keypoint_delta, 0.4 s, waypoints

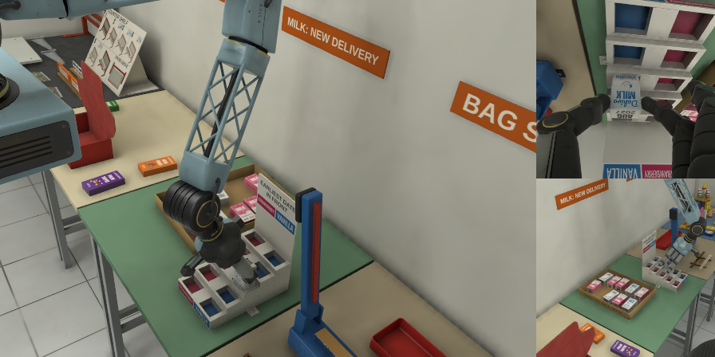R 0 800 789, 35 88 32, -64 -2 77, 43, tips 0 -34 176, 30 95 176, 0 32 178, -30 95 176. Camera 925, 5 57 82, 100 -8 0

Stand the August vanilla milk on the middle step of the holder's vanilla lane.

R501490500503500496497499503t500497500i500500500m500503500r500500500
